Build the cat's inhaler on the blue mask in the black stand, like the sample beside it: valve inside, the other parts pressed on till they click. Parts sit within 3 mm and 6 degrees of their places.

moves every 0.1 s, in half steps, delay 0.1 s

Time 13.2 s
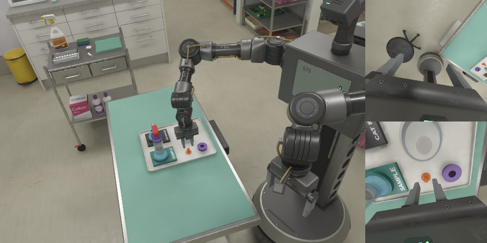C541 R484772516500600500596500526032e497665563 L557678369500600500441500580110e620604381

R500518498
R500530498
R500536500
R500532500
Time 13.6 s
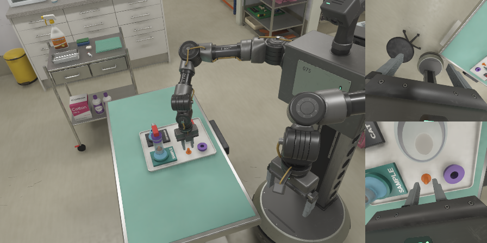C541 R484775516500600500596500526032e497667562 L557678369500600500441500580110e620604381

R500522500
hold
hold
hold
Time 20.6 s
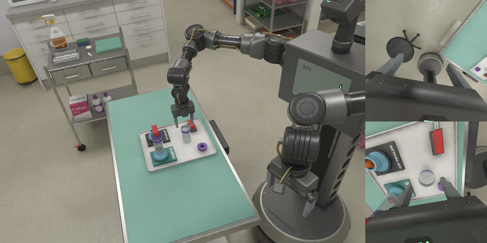C541 R482754537500600500596500526070e505660587 L557678369500600500441500580110e620603380

R500500500
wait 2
R500516500
R500532500
R500552500
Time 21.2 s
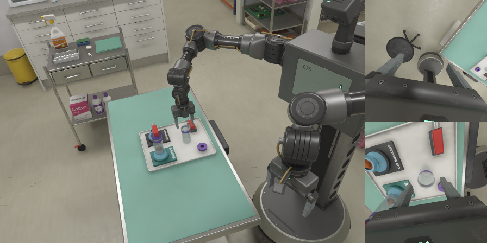C541 R482756537500600500596500526070e505660587 L557678369500600500441500580110e620603380

R500560500
R502554500
R502538500
R500518500
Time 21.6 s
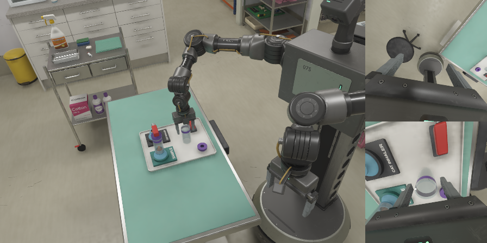C541 R482767537500600500596500527070e504665584 L557678369500600500441500580110e620603380

hold
hold
R500500500500500500471
hold
hold
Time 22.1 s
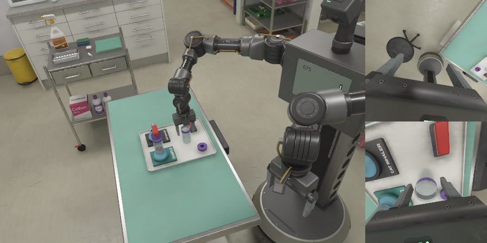C541 R482768537500600500596500527070e504666584 L557678369500600500441500580110e620603380

hold
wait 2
R502498500500500500493
hold
hold
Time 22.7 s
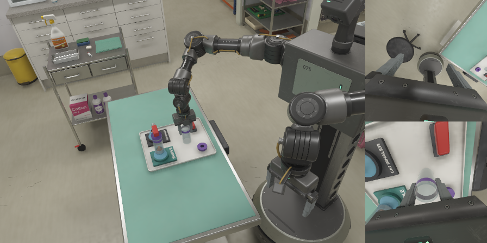C541 R482768537500600500596500527047e504666584 L557678369500600500441500580110e620603380

R500500500
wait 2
R498486500
R492470502
R470450505
R447438510e497466497 Le500500502
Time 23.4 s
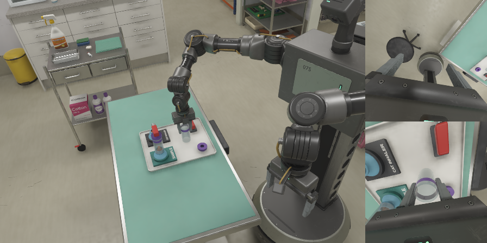C541 R481765537500600500596500527047e504665584 L557678369500600500441500580110e620603380

R421430514
R409430514
R401434516
R397438517
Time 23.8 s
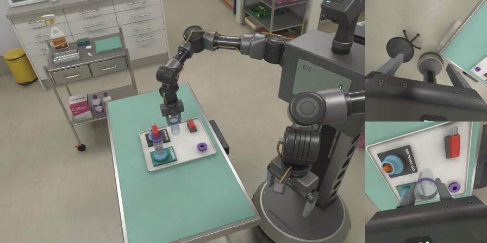C541 R468753539500600500596500527047e503659582 L557678369500600500441500580110e620603380

R398446519
R402456518
R413474516
R431492512
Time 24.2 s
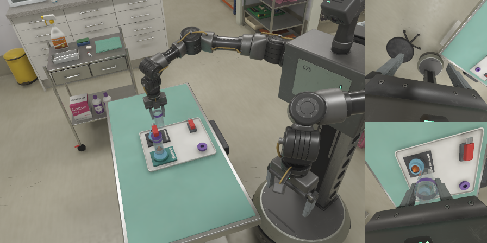C541 R447742543501600499596499527047e499655571 L557678369500600500441500580110e620603380

R455508508
R477514505
R493512504
hold
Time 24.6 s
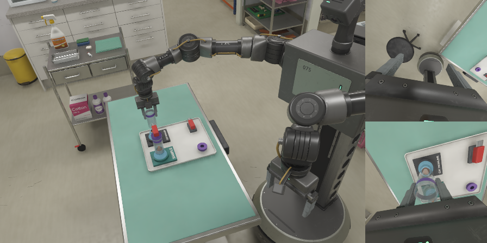C541 R439743544500600500596500527047e496657559 L557678369500600500441500580110e620603380

R500500500
hold
hold
hold
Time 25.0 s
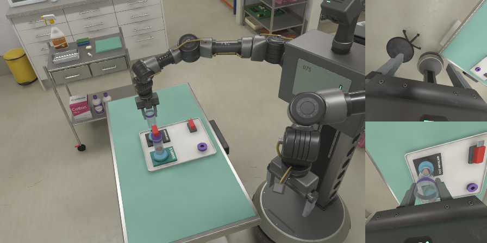C541 R439743544500600500596500527047e496658558 L557678369500600500441500580110e620603380

hold
R500512500
R500524500
R500536500
R500536498
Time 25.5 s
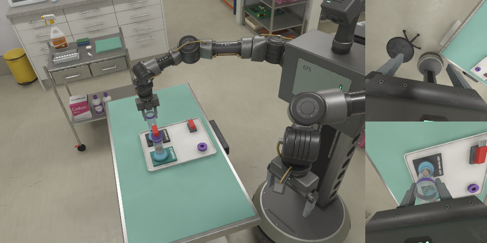C541 R439746545500600500596500527047e496659558 L557678369500600500441500580110e620603380

R500534500
R500526500
R502524502
R500522500
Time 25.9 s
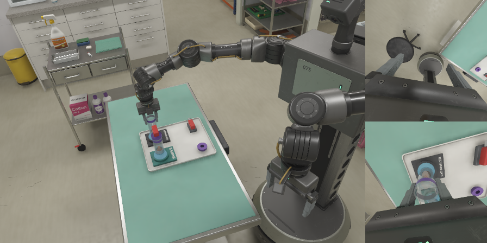C541 R439753544500600500596500527047e496663556 L557678369500600500441500580110e620603380

R500524502
R498526500
R498532502
R498538502
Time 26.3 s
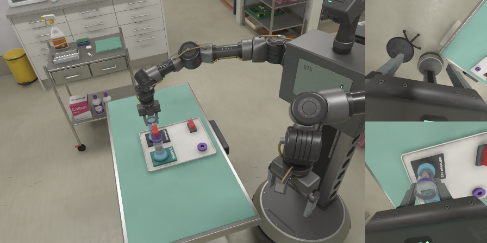C541 R439755544500600500596500526047e496666555 L558678369500600500441500580110e620603380

hold
R497536503
hold
hold
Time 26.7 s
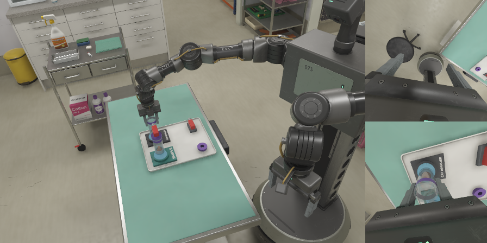C541 R439755544500600500596500526047e496667554 L559678368499600500441500580110e620603380

hold
R498522502
R498508502
R498496500
R500488500
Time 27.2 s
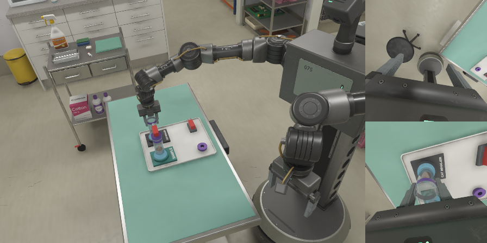C541 R439755544500600500596500526047e496666555 L558678368500600500441500580110e620603380

R500486500
R502486500
hold
hold
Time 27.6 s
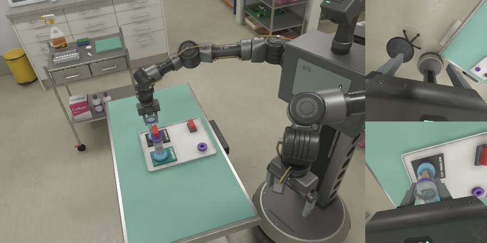C541 R439753544500600500596500527047e496664556 L557678369500600500441500580110e620603381

hold
R500508500
R502514500
R502512500
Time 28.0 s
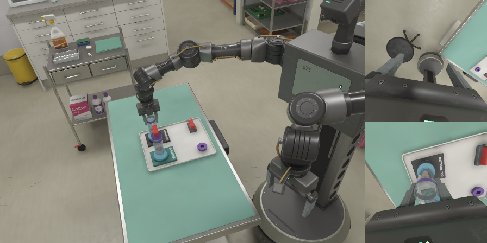C541 R438753544500600500596500527047e496664556 L557678369500600500441500580110e620603381

R500506500500500500519
hold
hold
hold
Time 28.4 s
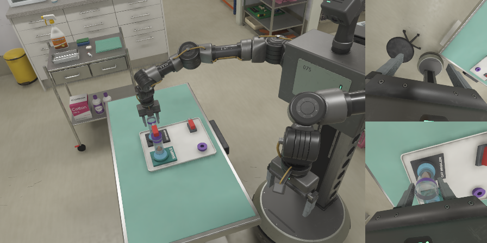C541 R439755544500600500596500527057e496666556 L557678369500600500441500580110e620603380

hold
hold
R500486500
R500470500
R502442500e500456518
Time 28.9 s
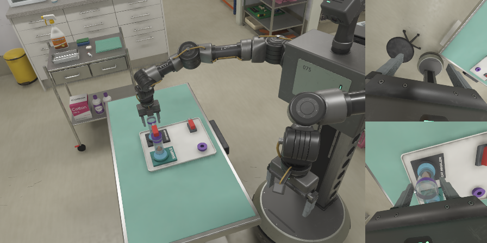C541 R438754544500600500596500527066e496665556 L557678369500600500441500580110e620603380

R508420498e504440526
R526408490
R551416482
R580450472e524452579
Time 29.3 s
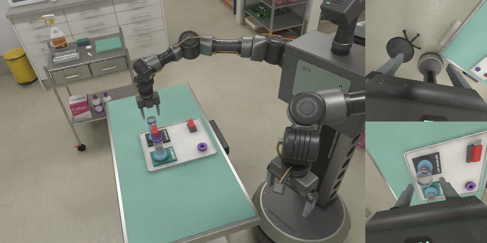C541 R441739543500600500596500527066e497655561 L557678369500600500441500581110e620604381

R597490466500500500506e523478573
R606526462e520500561
R604546460500500498500
R600558461
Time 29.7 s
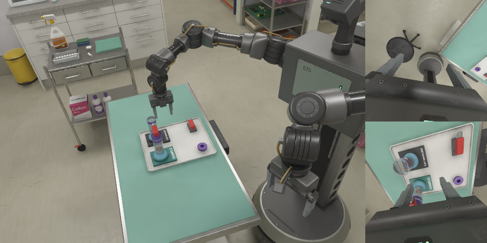C541 R460737537499600500596501527072e501650575 L557678369500600500441500580110e620604381

R596562462
R594568462
R591570465
R589574468
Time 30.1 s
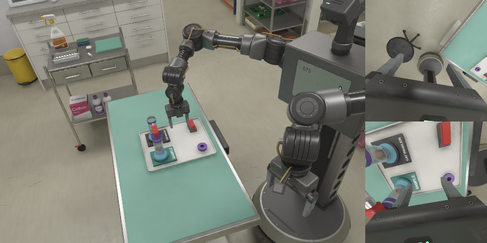C541 R478750529500600501596500527072e502655579 L557678369500600500441500580110e620604381

R585574468
R579574470
R571570472e489532472
R559562479
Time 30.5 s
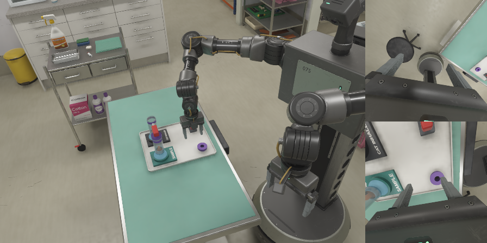C541 R492762524500600500596500527072e500663576 L557678369500600500441500580110e620604381

R545552484
R528538489
R517526494
R506514499
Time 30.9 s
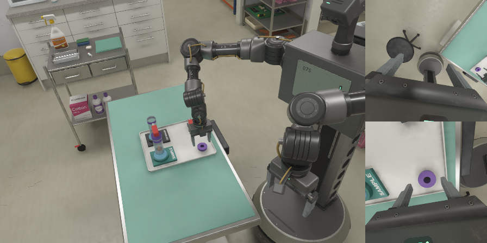C541 R502774520500600500596500527072e499669570 L557678369500600500441500580110e620604381

R502506500
hold
hold
hold
R500512500
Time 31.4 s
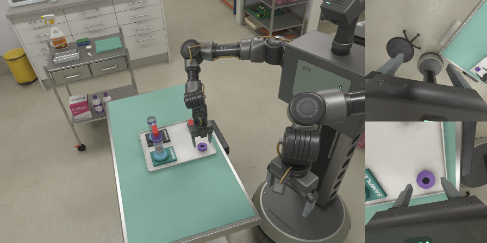C541 R502775520500600500596500527072e499670570 L557678369500600500441500580110e620604381

R500526502
R500532502
R500528502
R500518500
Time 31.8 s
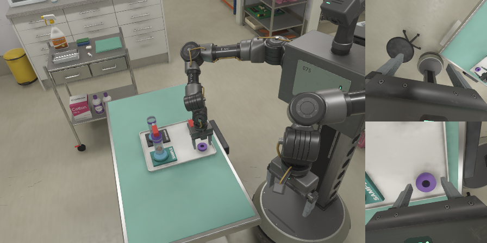C541 R502779520500600500596500527072e499672569 L557678369500600500441500580110e620604381

hold
R500500500
R500498500500500500460
R500498500500500500460
R500500500500500500460
hold
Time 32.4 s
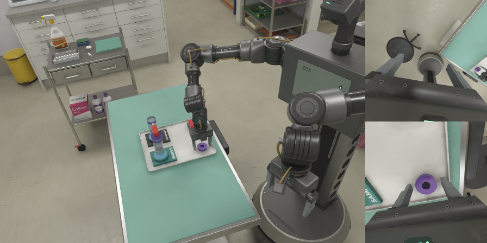C541 R502781521500600500596499527072e499674569 L557678369500600500441500580110e620604381

hold
hold
hold
R500500500500500500460
R500500500500500500490
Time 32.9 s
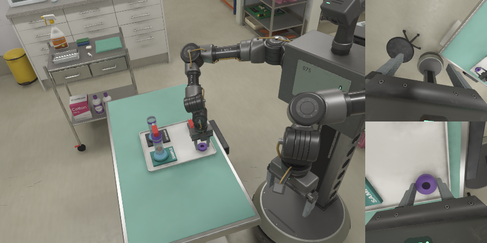C541 R502781521500600500596500527051e499674569 L557678369500600500441500580110e620604381

R500500500500500500490
R500500500500500500490
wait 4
R500486500
R498470500
R487446505
R470428511
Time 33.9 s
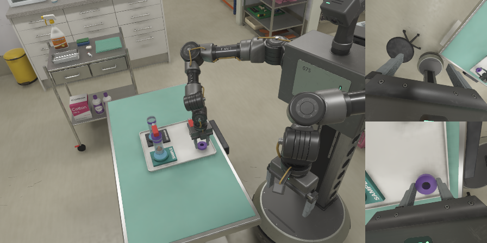C541 R502777521500600500596500527051e499672569 L557678369500600500441500580110e620604381

R449418520e508448533
R432418526e507446531
R419424531e509452529
R413430532e508462527
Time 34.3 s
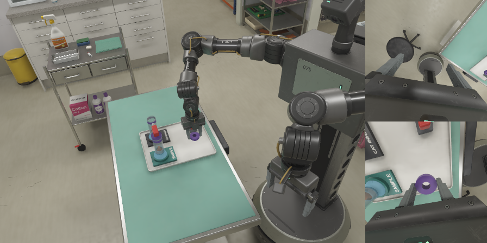C541 R491762524500600500596500527051e500663575 L557678369500600500441500580110e620603381

R409434535e507468515
R408438535e504470507
R406442536e500472500
R404444536e497470488
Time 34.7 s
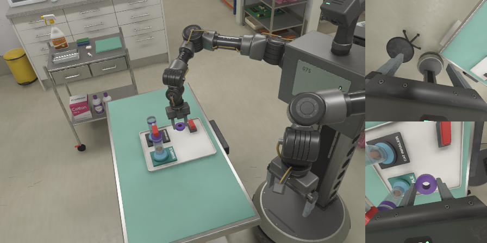C541 R474749531501600500596499527051e502657579 L557678369500600500441500580110e620604381

R402452539
R400456537
R402462537
R408472535
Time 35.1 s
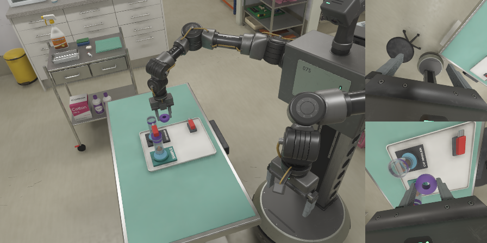C541 R455740538501600500596499527051e501652575 L557678369500600500441500580110e620604381

R421486530
R435498523
R458508514
R477514507
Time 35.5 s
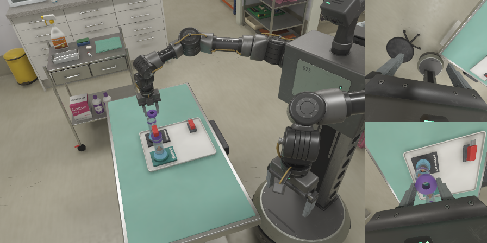C541 R442737543501600500596499527051e497652562 L557678369500600500441500580110e620604381

R491512504
hold
hold
hold
hold
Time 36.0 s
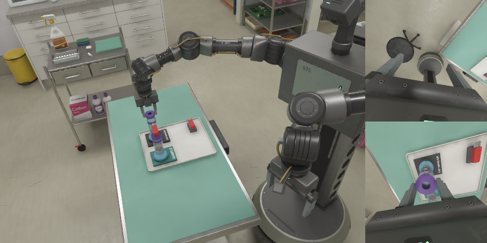C541 R439739544500600500596499527051e496654558 L557678369500600500441500580110e620604381

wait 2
R502508500
R502516500
R502522500
R500522500
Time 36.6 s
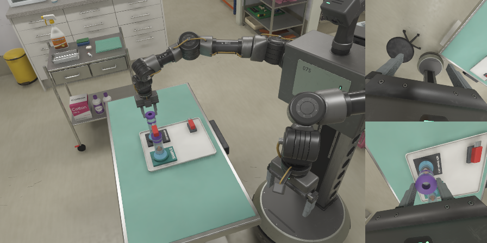C541 R439741544501600500596499527051e496655558 L557678369500600500441500580110e620604381

R500524502
R500524502
R500524502
R500534502
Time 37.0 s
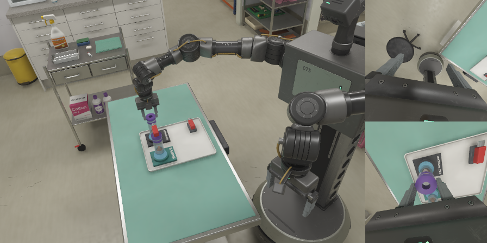C541 R439744544500600500596500527051e496657558 L558678369500600500441500580110e620604381

R498540502
R497544505
R497544505
hold
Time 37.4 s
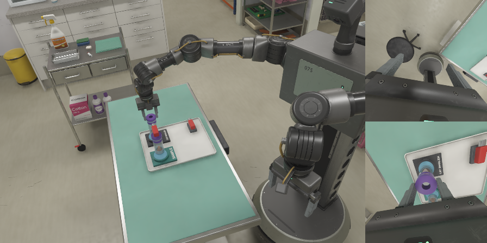C541 R439745544499600500596501526051e496659557 L559678368499600500441500580110e620604381

hold
hold
hold
R499520504
R498506502
